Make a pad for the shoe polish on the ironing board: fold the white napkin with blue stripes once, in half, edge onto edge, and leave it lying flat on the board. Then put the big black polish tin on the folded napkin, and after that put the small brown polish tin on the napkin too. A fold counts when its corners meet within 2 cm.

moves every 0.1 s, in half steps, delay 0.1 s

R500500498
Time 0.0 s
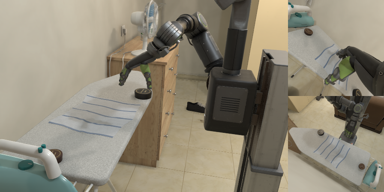C522 R494586495500600500402500521083t516498613i525600610m507602614r489602610l471598591e553541562

R497502503t500506500i500495502m500494500r500494501l501496502
R491506512t500512500i500490503m500488500r500489501l501492504
R481514530t500511500i500490503m500488500r500489501
R468524550502502500500t500511500i500490502m500488500r500488500l500493503
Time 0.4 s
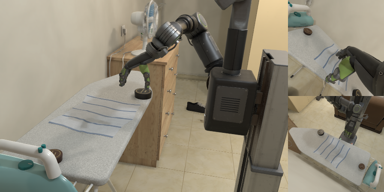C522 R493587497500600500402500521072t516506614i525594612m507594614r489593611l471592594e553541563

R457532570t500500499i500499500m500499500r500496500
R449536581502504498500t500509500i500497501m500498500r500496500l500496502
R445540588t500501500i500501500m500497500r500498500l500501500
R446540586t500504500i500499500m500495500l500498501
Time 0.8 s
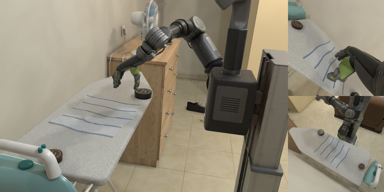C522 R483593512501600501403501523059t516513613i525588613m506588614r489586611l471587596e553546571

R445542588502504500500t500503500i500498501l501497501
R445540588r500499500
R446540586502504500500i500498500
R446538584t500504500i500498501m500498500
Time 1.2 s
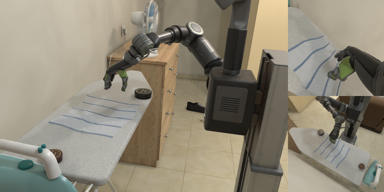C522 R472602531501600502403501525052t516516613i525585613m506584614r489584611l472584597e553553579

R446538584502502500500t501516497i500494500m500495499
R443540588502504500500t500499500i500499500m500500499
R446540586502504500500t500496500i500501500m500501500
R446540586504504501500
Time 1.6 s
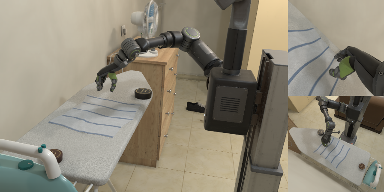C522 R460611550502600502404501527042t517523613i525582614m506581614r489584611l472584597e552559583

R446538584
R444538584502502500500
R447534578502502500500
R453532569502504500500
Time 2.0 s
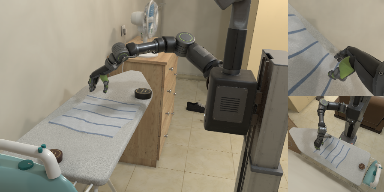C522 R448620569503600504404502529049t516518613i525583614m506583614r489584611l472584597e548566584

R466522552
R478512532
R489504514
hold
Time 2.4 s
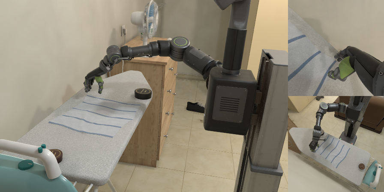C522 R442625579503600504405502530049t516518613i525583614m506583614r489584611l472584597e543571582

hold
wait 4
R501494496
R501494494
hold
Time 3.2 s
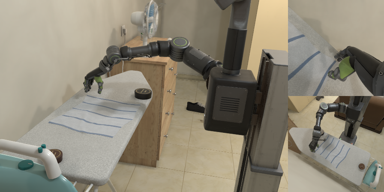C522 R441625579503600504405501530049t516518613i525583614m506583614r489584611l472584597e542571582

hold
R500500498
R499508496
R497516493500498500500
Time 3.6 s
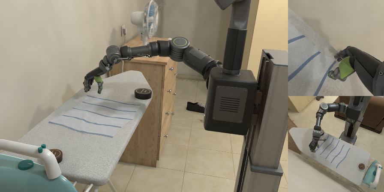C522 R441625579503600504405501530049t516518613i525583614m506583614r489584611l472584597e542571582

R497524493
R497524495
R499522496
R501516496
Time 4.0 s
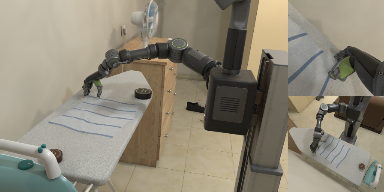C522 R440630578503600504404501530049t516518613i525583614m506583614r489584611l472584597e541572581

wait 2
R502502498
hold
Rt500503500m500497500r500497500l500498501
R504502499t500508500i500494500m500492500r500492500l500493502
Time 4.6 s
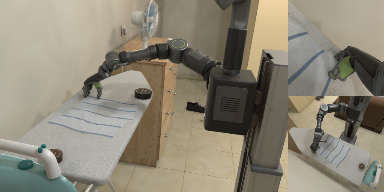C522 R440631578502600504404501530049t516518613i525583614m506583614r489584611l472584597e541573581

R507502497t500512500i500490500m500488500r500488500l500489502
R509502496t500511500m500488500r500488500l500490502
R509504496t500510500i500494500m500488500r500488500l500490501
R507504497t500510500i500494500m500488500r500489500l500491501
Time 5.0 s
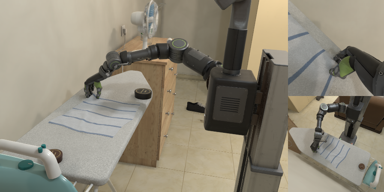C522 R441631577502600504404501529030t516527613i525574614m506572614r489571611l472573599e541573582

R506504499t500511500i500494500m500495500r500494500l500494500
R506504499t500506500i500493500m500495500r500496500l500496500
R506504499t500507499i500491499m500497500l500497500
R507504497t502515495i499496500m500494499r500497500l500498500
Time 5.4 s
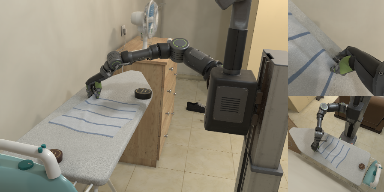C522 R443631577502600504404501530015t516534614i525567613m506564615r489563612l472563599e542572583

R507504497502500500500t503527489i499492498m500491497r500497500l500498500
R507504497t504528487i499491498m500490497r500496500l500497500
R509502498t502516493i500495499m500493498
R509502496t502510496i500497499m499494498l500498500
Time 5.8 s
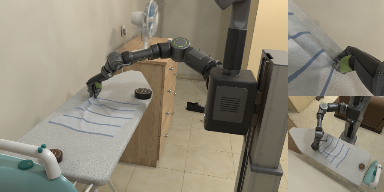C522 R444631577502600505404500529000t516547610i524562612m507560614r489559612l472561599e543572583

R509504496t501506499i500499500m499494498r500498500l500498500
R509504496t501504500r500498500l500498500
R509502496t501502500i500501500m500495499
Rt501501500i500501500l500499500
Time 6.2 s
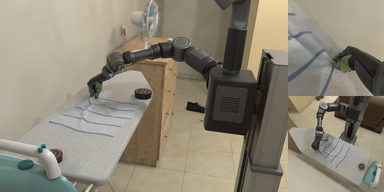C522 R445631576502600505404500529000t516546612i525562613m506560615r489557612l472558599e544571584

Rt501500500r500499500l500499500
Rt500501500r500498500l500499500
Rt500501500l500499500
Rt500503499m500497499
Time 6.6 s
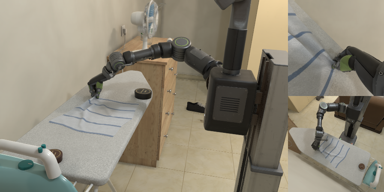C522 R445631576502600505404500530000t516544613i525561612m506558614r489555612l472557599e545571584

Rt501508498i500499500m500495499l500499500
R502500498t501512496i500498499
R502498498m500494498
R502496498t501512496i500497500r500499500l501499500
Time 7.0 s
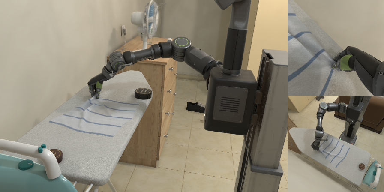C522 R445631576502600505404501530000t516545613i525560612m507557615r489554612l472556599e545571584

R507490497
R512482494
R518468492
R523458489l500499500
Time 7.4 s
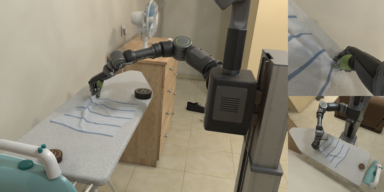C522 R447629576502600505404501530000t517545613i525560612m507557615r489554612l472556599e546570585

R521462490
R514474493
R505486495
hold
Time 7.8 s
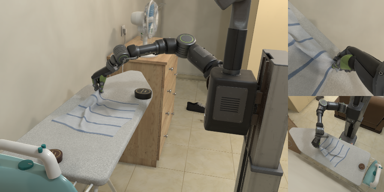C522 R450622575502600505404501530000t517545613i525560612m507557615r489553612l472555598e549568586

hold
hold
R511494496
R522490493
R543484489500502502500
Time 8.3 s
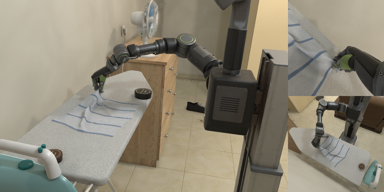C522 R451622574502600505404501529000t517545613i525560612m507557615r489553612l472555598e550567586

R559484485499504504500
R570490481499504504500
R570502481500504502500
R561518483500506502500
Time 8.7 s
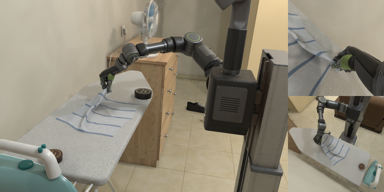C522 R462619572500600504405499531000t517545613i525560612m507558615r489553612l472555598e559566591

R553530485
R546538486500504502500
R540540488
R531534491500502502500
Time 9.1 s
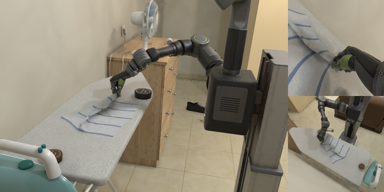C522 R473625569498600504406497535000t517545613i525560612m507558615r489553612l472555598e568570596

R520522492
R509510496
hold
hold
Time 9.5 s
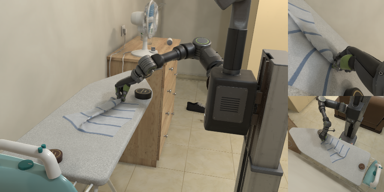C522 R478630568497600504407496536000t517545613i525560612m507558615r489553612l472555598e570572597

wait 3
R500500498
hold
hold
R500500498500502500500
hold
hold
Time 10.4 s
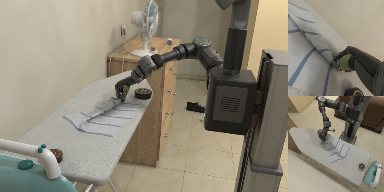C522 R478630568497600504407496536000t517545613i525560612m507558615r489553612l472555598e570572597

Rt500502499i500503501m499501500r500506501l499507501
Rt500485501i500514502m499511500r500520502l498518501
Rt499473501i500521501m499524499r500527500l498525499
R500498498t500476501i500518500r500523499l500522498
Rt499481500m500514499l501513498
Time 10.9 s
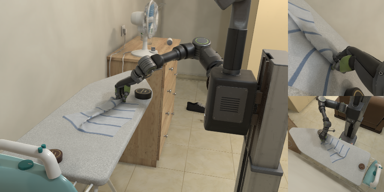C522 R477630568497600504407496536019t517535614i525572614m506568615r489569613l471570600e570572597

Rm500507500r500506499l501507498
Rm500503500r500503499l501503499
Rt500498499
hold
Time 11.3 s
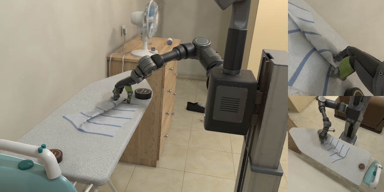C522 R477630568497600504407496536048t516517614i525579614m506583615r489583612l472581598e570572597

hold
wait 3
R500496498
R500488500
R496476499
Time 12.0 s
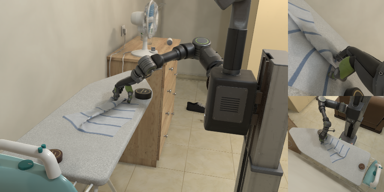C522 R477630568497600504407496536048t516517613i525579614m506583614r489584611l472582597e570572597

R489462493
R477454483500502500500
R461462463498506498500e451470472
R444474440498510498500
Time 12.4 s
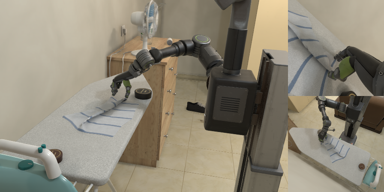C522 R474622566497600504407496537048t516517613i525579614m506583614r489584611l472582597e568569596

R433480423498512500500
R429482416500514500500
R429488416500514500500
R426494418498514500500
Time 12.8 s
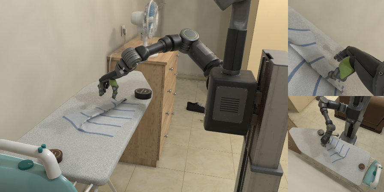C522 R460619551500600503411498546048t516517613i525579614m506583614r489584611l472582597e551561584

R426502420498514502500
R426510420498512502500
R426514420498512502500
R427516422500512500500
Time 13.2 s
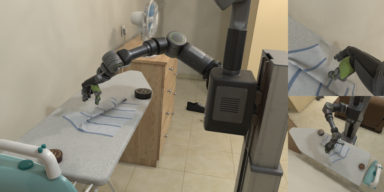C522 R444620534501600501416500554048t516517613i525579614m506583614r489584611l472582597e534562565

R435514432500512500500
R444512440500510502500
R460508458500508502500
R477504476
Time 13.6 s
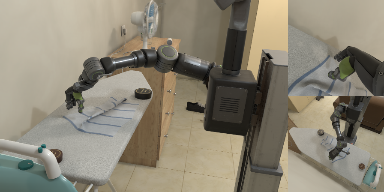C522 R431623520502600500421501561048t516517613i525579614m506583614r489584611l472582597e524573542

R490500491
hold
hold
hold
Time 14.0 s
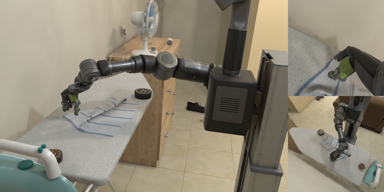C522 R429624518501600500421501562048t516517613i525579614m506583614r489584611l472582597e522578533

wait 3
R502498500
hold
R502498500
hold
hold
R500508502500502500500
R497520505500504502500
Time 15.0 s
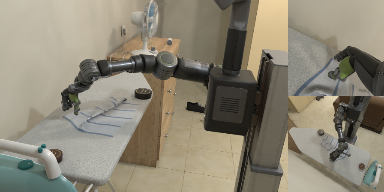C522 R429624518501600500421501562048t516517613i525579614m506583614r489584611l472582597e522578534

R496528507
R497528505500502500500
R500524502500502500500
R502520498
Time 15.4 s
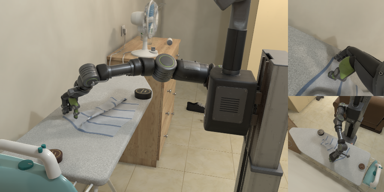C522 R428629520500600500423501563048t516517613i525579614m506583614r489584611l472582597e522581533

hold
hold
hold
R502502498t500503500i500496500m500497500r500497500l500497501
R505502497t500509500i500490500m500492500r500491500l500492502
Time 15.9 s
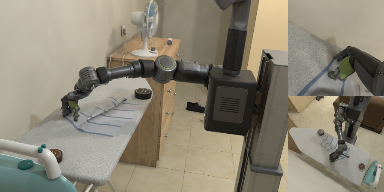C522 R428631520500600500423500564048t516517613i525579614m507583614r489584611l472582597e522582533

R507502495t500512500i500487499m500488500r500488500l500488502
R508502494t500512500i500488499m500488500r500488500l500489501
R508502494t501511500i500496500m500488500r500488500l500489501
R508502492t501510500i500498500m500487500r500489500l500497500
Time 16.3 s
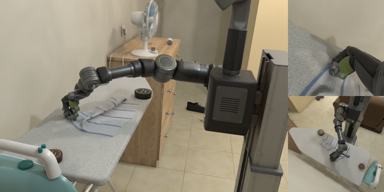C522 R428631519500600500423500564027t516527613i525566613m507574615r489572611l472571599e522581534

R508502494t500507500i500501500m500496500r500494500l500498500
R508502492t501511496i499492498m500496498r500494500l500495500
R508502492t503523490i499485495m499493497r500494500l500493500
R508502494t504529485i498483494m499490497l500493500
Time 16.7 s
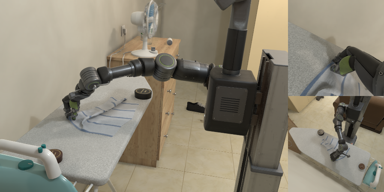C522 R429631518500600500423500564011t516537613i524561612m507567614r489562611l472565600e522580535

R507500495t504523488r500496500
R507498495t504520489m500494498r500497500l500497500
R507498495t505517491i501489496m500496499
R507500495t505515493i501489496m500497499
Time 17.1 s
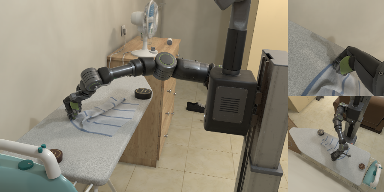C522 R430631517500600500423500564000t514545610i522557611m506560612r489557612l472559599e522579536

R507500495t505514494i500490496
R505500495t504510496i499492497r500498500l500499500
R505498495t503506498i500494498m500499500
Rt503504499i500495498
